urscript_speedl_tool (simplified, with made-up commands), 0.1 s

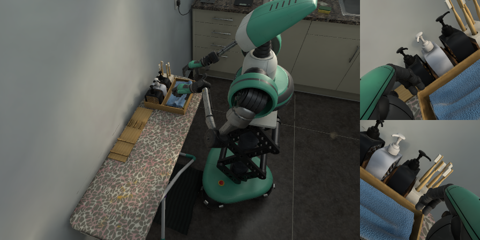R 21 1023 1261, -28 96 2, -93 -27 24, 57, tips 15 11 124, 24 83 125, 7 83 125, -10 41 66, -22 39 60. L -43 1020 1065, -26 95 15, 89 30 -35, 58, tips 15 -11 125, 24 -83 126, 6 -83 125, -10 -41 66, -21 -40 59. Base. Camera 1903, -4 76 65, 100 5 0

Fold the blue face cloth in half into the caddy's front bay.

right: speedl(in_tool([0.084, -0.022, -0.051, 0.00, 0.00, 0.00]), a=5)
right: rq_move(77)
right: set_thumb([0.000, -0.050, 0.000])
right: set_index([0.000, 0.060, 0.000])
right: set_middle([0.000, 0.059, 0.000])
right: set_ring([0.000, 0.000, 0.000])
right: set_little([0.000, 0.000, 0.000])
left: speedl(in_tool([-0.102, 0.038, -0.052, -0.04, 0.00, 0.00]), a=5)
left: rq_move(77)
left: set_thumb([0.000, 0.059, 0.000])
left: set_index([0.000, -0.060, 0.000])
left: set_middle([0.000, -0.062, 0.000])
left: set_ring([0.000, 0.000, 0.000])
left: set_little([0.000, 0.000, 0.000])
set_base([0.000, 0.000, 0.00])
